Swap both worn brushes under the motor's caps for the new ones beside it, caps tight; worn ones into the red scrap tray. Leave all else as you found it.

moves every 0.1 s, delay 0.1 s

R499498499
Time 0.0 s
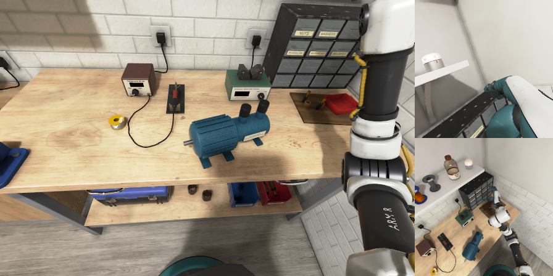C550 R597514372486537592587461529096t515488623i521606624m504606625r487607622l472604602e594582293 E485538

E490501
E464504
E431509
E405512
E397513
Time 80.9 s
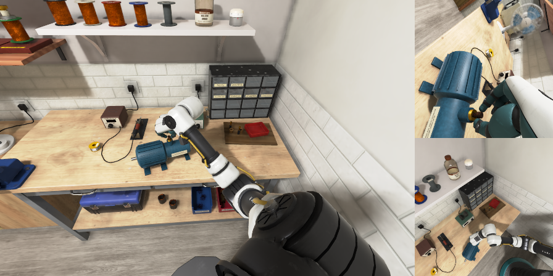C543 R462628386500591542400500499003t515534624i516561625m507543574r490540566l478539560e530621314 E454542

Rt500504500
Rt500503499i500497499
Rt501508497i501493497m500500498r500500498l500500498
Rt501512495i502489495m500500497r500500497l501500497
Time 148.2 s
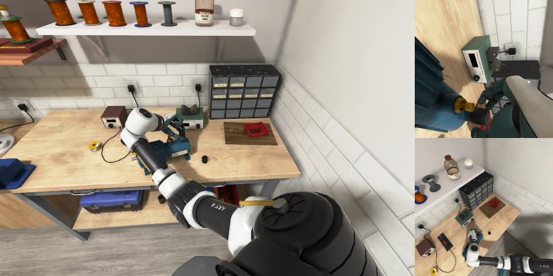C543 R475630391566575506491500600038t514520624i523573626m504573625r490541562l479539556e491616305 E454542

R503481497499494501500t501501500m502500500r500500502
R509486494498488503500m501500500r500500502l500500502
R516495491498484503500
R522502490498482504500l501500502
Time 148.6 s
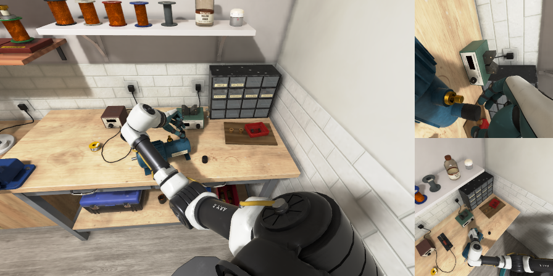C543 R477625390563576511481502598037t515521624i523573626m506572625r490540566l478539558e493617304 E454542

R523505489497482503500i501499500
R525507488497482503500
R524507487497482503500i500495499
R525508487496482504500i500492499
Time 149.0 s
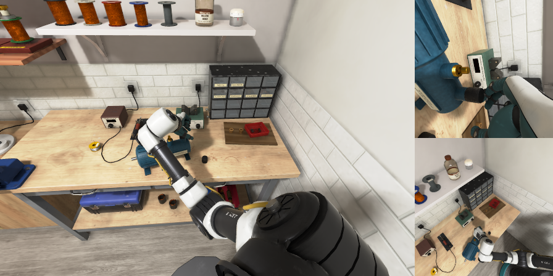C543 R484627388556580524458503591040t515521624i524580626m506572625r490540566l479539560e506626301 E454542

R525509486496482503500i500489499
R525510486496482503500i501490499
R524509488497481503500
R523508491497481504500i500502500
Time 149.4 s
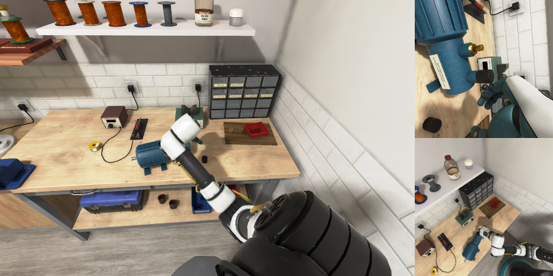C543 R493631384546583532438504578034t515521624i524569625m506572625r490540566l479539560e527630300 E454542

R519511492496481504500
R515514493496482504500
R510518494496482504500i500502500
R506521496497481504500
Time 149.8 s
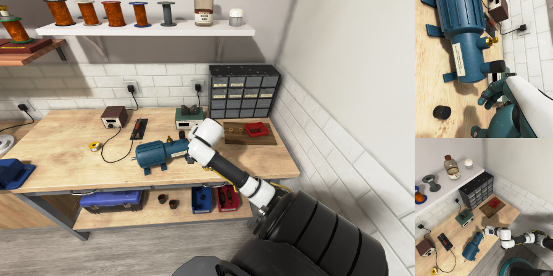C543 R500636381533586538421504561036t515521624i524571625m506572625r490540566l479539560e557623303 E454542

R503522497497482504500
R502522498497483504500
R501520499497485504500
R500518500498487503500
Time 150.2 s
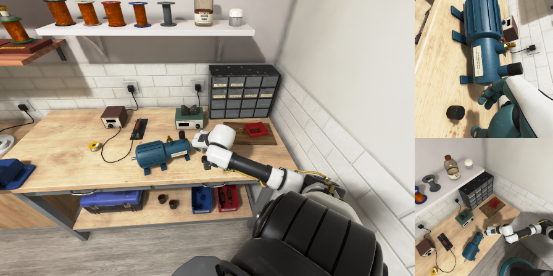C543 R501644380520589541409502541036t515521624i524572625m506572625r490540566l479539560e577608306 E454542

R499515500498491502500
R499512500499494501500
R499508500499497501500
R500504499500498501500
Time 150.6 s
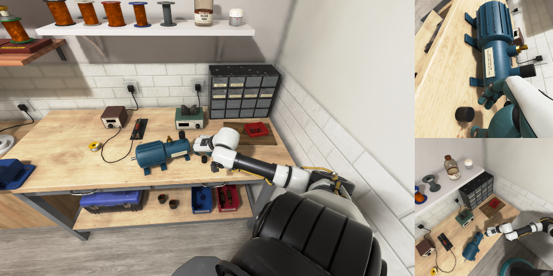C543 R500650381513590541405500530036t515521624i524572625m506572625r490540566l479539560e581604307 E454542

hold
hold
hold
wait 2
R498499500
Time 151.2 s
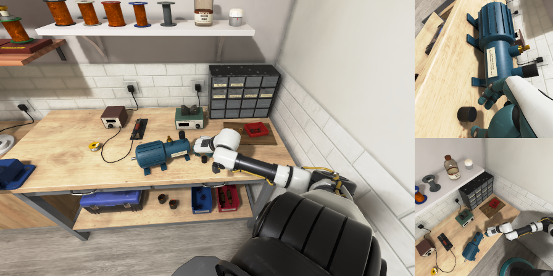C543 R501651380512591541404499529036t515521624i524572625m506572625r490540566l479539560e581603307 E454542

R497499501
hold
hold
hold
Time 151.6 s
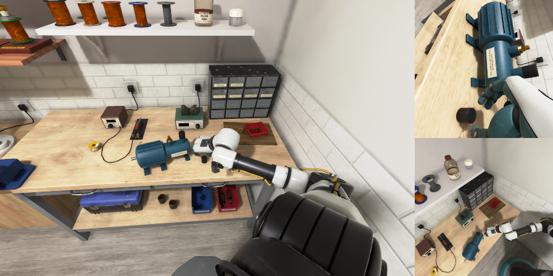C543 R500651381512591541404499529036t515521624i524572625m506572625r490540566l479539560e580605306 E454542

R500506498
R500513498
R500517498
R499514499
R499509499
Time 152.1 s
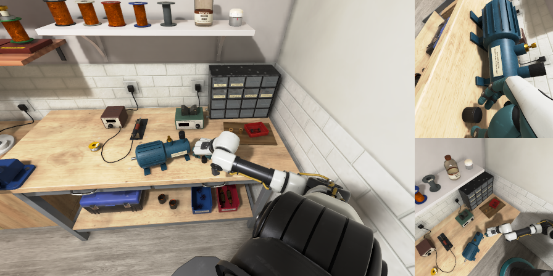C543 R500655381512591541404500529036t515521624i524572625m506572625r490540566l479539560e579609304 E454542

hold
hold
hold
R499499500t500505500i500496500m500495500
R498500500
